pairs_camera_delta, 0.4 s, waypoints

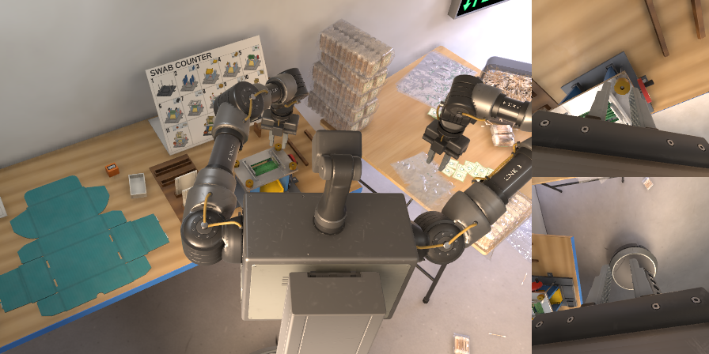R 476 -40 1689, -5 64 77, 73 55 -40, 29. L 39 -109 1937, -6 64 77, 98 20 -9, 29. Base. Camera 1557, 5 -64 -77

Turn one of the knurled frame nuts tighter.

R: position x=-1 y=+1 z=-1 rotation rx=+0.1 ry=-0.4 rz=-0.3 | L: position x=-46 y=+9 z=-31 rotation rx=+2.4 ry=-26.8 rz=-32.2 | base forward=+0 left=+0 turn_left=+0.0
